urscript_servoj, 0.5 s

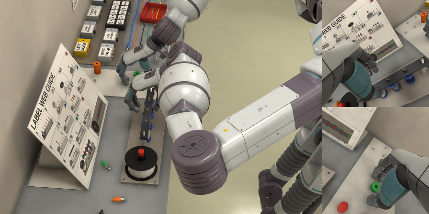R joints 88 57 -108 113 31 -54 82, 638 -240 887, 0 1 -100, 100 -1 0, 48, tips 22 24 153, 34 92 154, 9 92 154. L joints 84 39 -92 126 35 -87 89, 565 28 997, 0 0 -100, -100 0 0, 41, tips 21 -27 153, 30 -89 155, 6 -88 154. Torso joints 551. Base. Camera 438 1240 2088, 5 -74 -67, -100 -8 2
servoj([1.5441, 1.0032, -1.8836, 1.9771, 0.5454, -0.9464, 1.4236]) # right
rq_move(153) # right
set_thumb([0.022, 0.024, 0.153]) # right
set_index([0.034, 0.092, 0.154]) # right
set_middle([0.009, 0.092, 0.154]) # right
servoj([1.4683, 0.6875, -1.6023, 2.2000, 0.6143, -1.5099, 1.5554]) # left
rq_move(167) # left
set_thumb([0.021, -0.027, 0.153]) # left
set_index([0.030, -0.089, 0.155]) # left
set_middle([0.006, -0.088, 0.154]) # left
set_torso([0.551])
set_base([0.000, 0.000, 0.0000])

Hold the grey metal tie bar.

servoj([1.6433, 1.0520, -1.8655, 2.0628, 0.6540, -1.0095, 1.3630]) # right
rq_move(155) # right
set_index([0.033, 0.092, 0.154]) # right
set_middle([0.009, 0.092, 0.155]) # right
servoj([1.4223, 0.6832, -1.6262, 2.1748, 0.5533, -1.4813, 1.5637]) # left
rq_move(168) # left
set_thumb([0.021, -0.028, 0.153]) # left
set_base([0.000, 0.000, 0.0001])
